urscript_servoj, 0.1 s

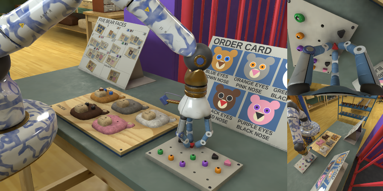R joints 38 48 -5 85 5 47 -35, 464 -353 33, 0 0 -100, 99 -17 0, 19, tips 0 -17 146, 15 9 146, -15 9 147. Torso joints 579. Base. Camera -158 -793 488, 64 66 -38, 72 -69 0
servoj([0.6576, 0.8370, -0.0888, 1.4859, 0.0860, 0.8182, -0.6097])
rq_move(221)
set_thumb([0.000, -0.017, 0.146])
set_index([0.015, 0.009, 0.146])
set_middle([-0.015, 0.009, 0.147])
set_torso([0.579])
set_base([0.000, 0.000, 0.0000])

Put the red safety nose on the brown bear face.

servoj([0.6586, 0.8501, -0.0875, 1.4844, 0.0871, 0.8053, -0.6100])
rq_move(222)
set_index([0.015, 0.008, 0.146])
set_middle([-0.015, 0.008, 0.146])
